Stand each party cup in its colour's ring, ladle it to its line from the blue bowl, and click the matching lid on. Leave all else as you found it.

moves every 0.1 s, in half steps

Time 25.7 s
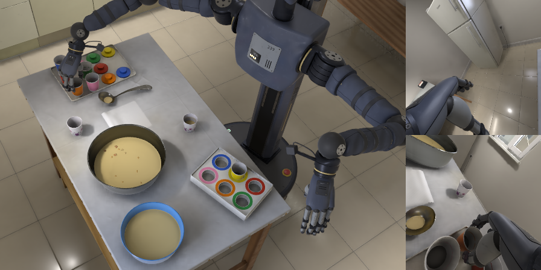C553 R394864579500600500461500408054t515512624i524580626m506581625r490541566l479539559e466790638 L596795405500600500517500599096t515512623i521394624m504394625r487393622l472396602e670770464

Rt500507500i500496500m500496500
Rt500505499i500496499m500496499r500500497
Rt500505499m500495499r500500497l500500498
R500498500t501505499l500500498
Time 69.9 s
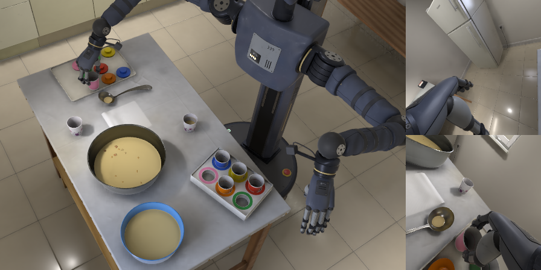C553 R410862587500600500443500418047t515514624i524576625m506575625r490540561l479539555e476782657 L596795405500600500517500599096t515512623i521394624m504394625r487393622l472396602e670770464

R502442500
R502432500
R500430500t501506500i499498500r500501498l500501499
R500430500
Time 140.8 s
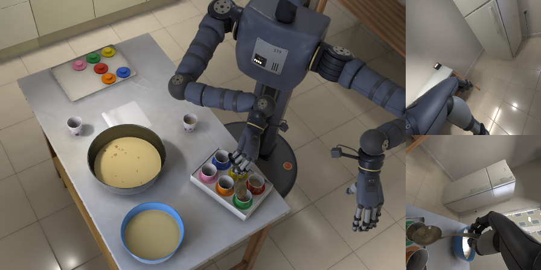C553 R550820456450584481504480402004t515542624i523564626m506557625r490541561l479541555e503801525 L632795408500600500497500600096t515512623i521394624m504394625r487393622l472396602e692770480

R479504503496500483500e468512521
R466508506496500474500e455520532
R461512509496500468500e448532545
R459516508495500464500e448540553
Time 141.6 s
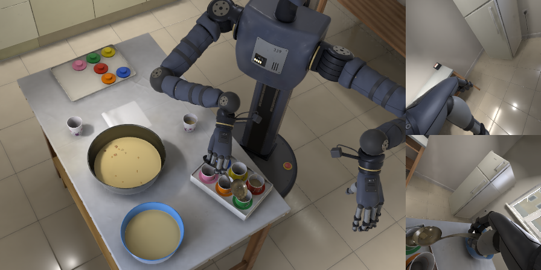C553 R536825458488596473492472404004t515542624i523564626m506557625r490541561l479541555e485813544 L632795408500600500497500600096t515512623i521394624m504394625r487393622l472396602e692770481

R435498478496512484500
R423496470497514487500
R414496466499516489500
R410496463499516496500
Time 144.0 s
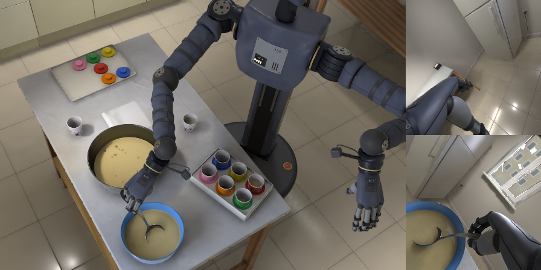C553 R470841427475595484452473417004t515542624i523564626m506557625r490541561l479541555e488806537 L632795408500600500497500600096t515512623i521394624m504394625r487393622l472396602e692770480

R487526511487500484500
R482522514484500480500
R482518514484500480500
R484506513486500482500m501500500
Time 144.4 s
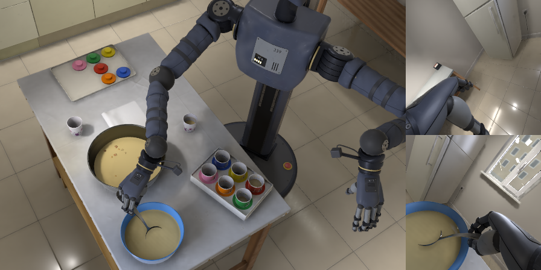C553 R468847429487596474448471420004t515542624i523564626m506557625r490541561l479541555e485812543 L632795408500600500497500600096t515512623i521394624m504394625r487393622l472396602e692770480

R490492508489500487500
R495486505494500492500
R497482503497500495500
R500482502
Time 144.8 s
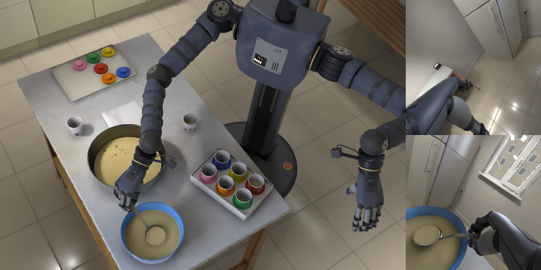C553 R466845431495594467445470422004t515541624i523564626m507557625r490541561l479541555e482812546 L632795408500600500497500600096t515512623i521394624m504394625r487393622l472396602e692770480

R500480500499500498500
R500480500
R500480500
R500482502499500498500
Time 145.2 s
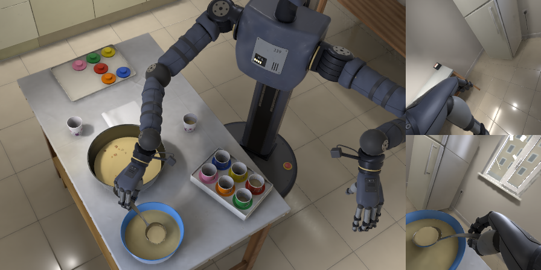C553 R466841430496594467445470422004t514541624i523564626m507557625r490541561l479541555e482811546 L632795408500600500497500600096t515512623i521394624m504394625r487393622l472396602e692770480

R497484505495500495500
R492488508491500487500
R487490509486500482500
R487490509484500482500e484508525
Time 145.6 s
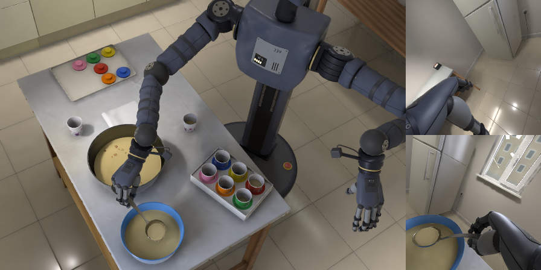C553 R465838431502593462443470424004t514541624i523564626m507557625r490541561l479541555e479812549 L632795408500600500497500600096t515512623i521394624m504394625r487393622l472396602e692770480

R490490508486500482500e484504521
R494494507491500485500
R497496503494500492500
hold
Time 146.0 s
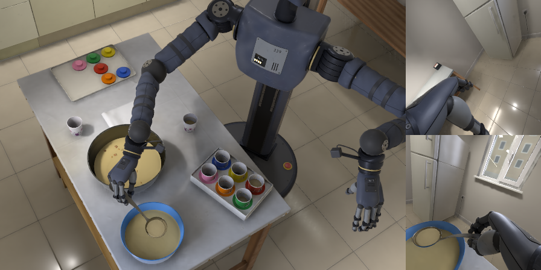C553 R463837433512588454440470426005t514541624i523564626m507557625r490541561l479541555e477813553 L631795408500600500497500600096t515512623i521394624m504394625r487393622l472396602e692770480

hold
hold
hold
hold
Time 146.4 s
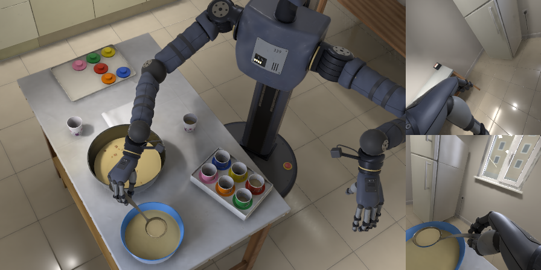C553 R463837433512588453440469427005t514541624i523564626m507557625r490541561l479541555e477813553 L632795408500600500497500600096t515512623i521394624m504394625r487393622l472396602e692770480

hold
hold
hold
hold
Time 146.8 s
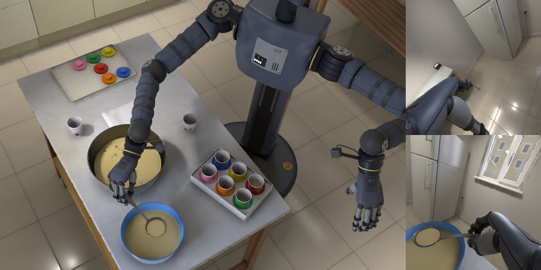C553 R463837432512588453440469426005t514541624i523564626m507557625r490541561l479541555e477813553 L632795408500600500497500600096t515512623i521394624m504394625r487393622l472396602e692770480

hold
R503498503498500501500
R509496506497500503500
R516494510499500504500
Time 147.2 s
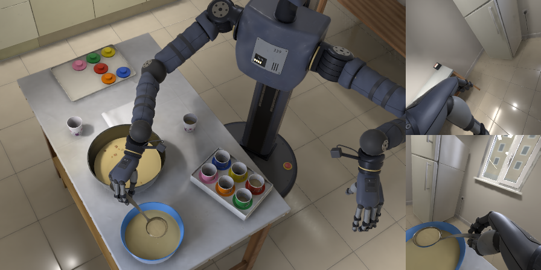C553 R464836433511587453440468427005t514541624i523564626m507557625r490541561l479541555e477814554 L632795408500600500497500600096t515512623i521394624m504394625r487393622l472396602e692770480

R523492514499498504500
R531492518
R540490522500496500500
R549492525502490500500
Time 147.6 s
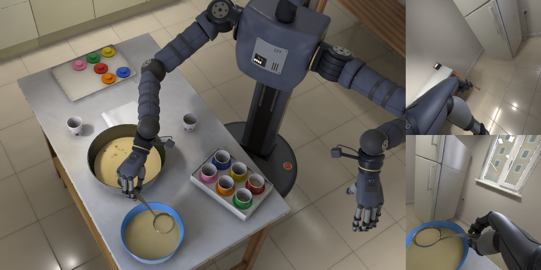C553 R470835436509587452442466426005t514541624i523564626m507557625r490541561l479541555e476816557 L632795408500600500497500600096t515512623i521394624m504394625r487393622l472396602e692770480

R555494526502484500500
R559498527502480499500m499498499
R564500526503478497500
R568502525501476496500
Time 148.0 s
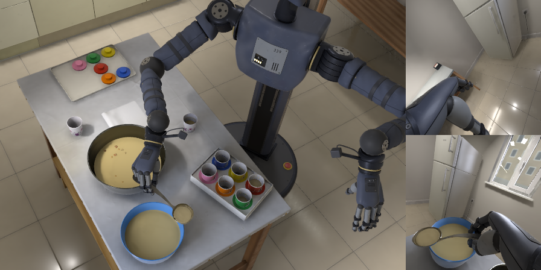C553 R485834442516588456453468418004t514541624i523564626m506557625r490541561l479541555e475818561 L632795408500600500497500600096t515512623i521394624m504394625r487393622l472396602e692770480

R571504528500474498500e492500516
R575506529500476498500e492500515
R575506529500478498500
R573508531501480496500
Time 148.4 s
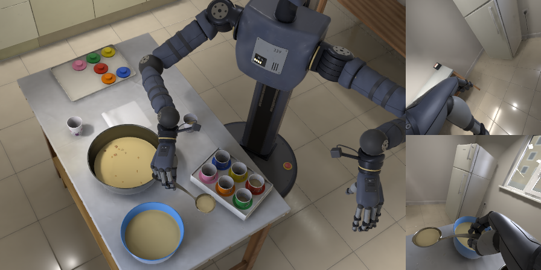C553 R502836448525588460469468411004t514541624i523564626m506557625r490541561l479541555e474819565 L632795408500600500497500600096t515512623i521394624m504394625r487393622l472396602e692770480

R573508529501480494500
R570510526503482497500
R562510524501484496500
R552506521500486498500
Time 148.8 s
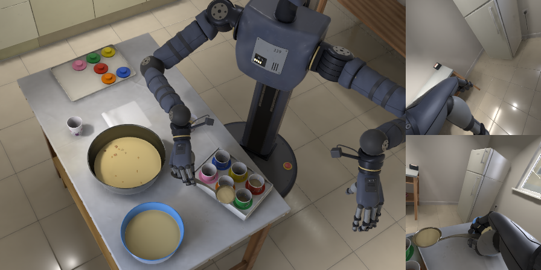C553 R517838454532588465480470407004t514541624i523564626m506556625r490541561l479541555e475822566 L632795408500600500497500600096t515512623i521394624m504394625r487393622l472396602e692770480

R545504517500488500500
R536500513498490501500
R524498510497494503500
R513496505
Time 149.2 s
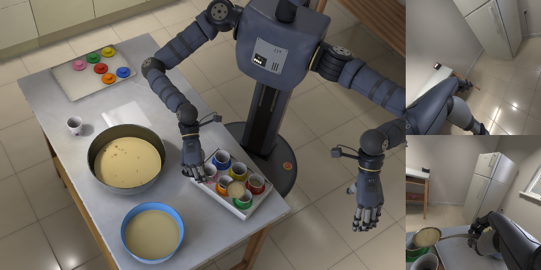C553 R525838457533588466488469406004t514541624i523564626m506556625r490541561l479541555e476823566 L632795408500600500497500600096t515512623i521394624m504394625r487393622l472396602e692770480

hold
hold
hold
hold
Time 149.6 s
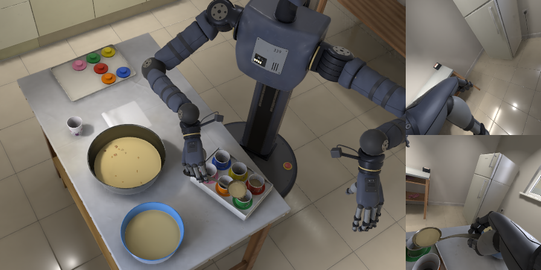C553 R526838457533588466488469406004t514541624i523564626m506556625r490541561l479541555e476823565 L632795408500600500497500600096t515512623i521394624m504394625r487393622l472396602e692770480

hold
hold
hold
hold
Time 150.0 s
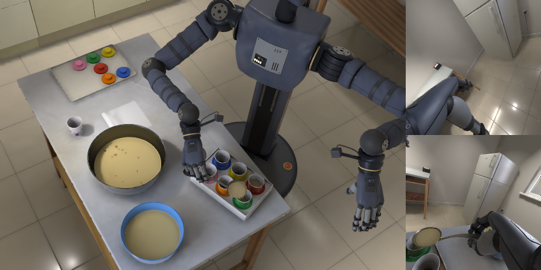C553 R526838457533588466488469406004t514541624i523564626m506556625r490541561l479541555e476823565 L632795408500600500497500600096t515512623i521394624m504394625r487393622l472396602e692770480

hold
hold
hold
hold
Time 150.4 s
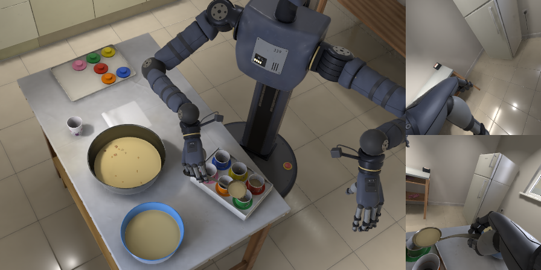C553 R526838457533588466488469406004t514541624i523564626m506556625r490541561l479541555e476823565 L632795408500600500497500600096t515512623i521394624m504394625r487393622l472396602e692770480

hold
hold
hold
R506494501499498506500
